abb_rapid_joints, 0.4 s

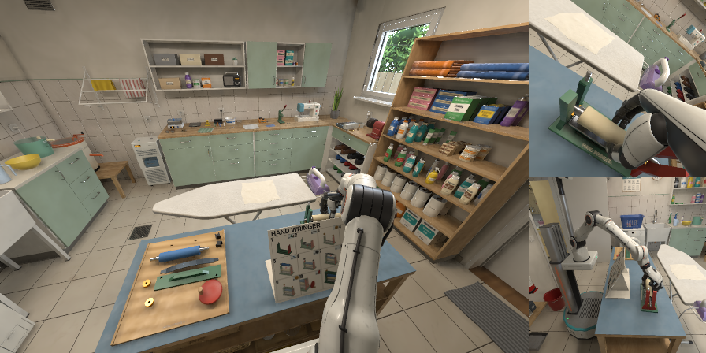R joints 36 46 73 8 47 -57, 675 -374 89, -20 2 -98, 98 -8 -20, 41, tips 22 39 176, 34 101 178, 9 101 178, -14 60 80, -31 59 72. Torso joints 587. Base. Camera 30 135 816, 83 -18 -53, -21 -98 0
MoveAbsJ [36.1,45.6,73.2,7.7,47.4,-56.8], vmax, fine, tool0;
g_MoveTo 40.7;
Set_thumb [21.9,39.3,176.0];
Set_index [33.7,101.3,177.9];
Set_middle [8.9,101.2,178.0];
Set_ring [-14.1,60.2,79.6];
Set_little [-31.0,59.2,72.3];
Set_torso [587.4];
Set_base [0.0,0.0,0.0];

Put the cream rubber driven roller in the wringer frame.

MoveAbsJ [36.1,45.0,72.8,6.9,48.7,-56.6], vmax, fine, tool0;
g_MoveTo 45.2;
Set_thumb [21.8,36.9,176.1];
Set_index [33.6,102.7,177.8];
Set_middle [8.9,102.6,177.9];
Set_ring [-14.3,60.5,79.3];
Set_little [-30.4,59.2,72.2];
Set_base [0.1,0.1,0.0];
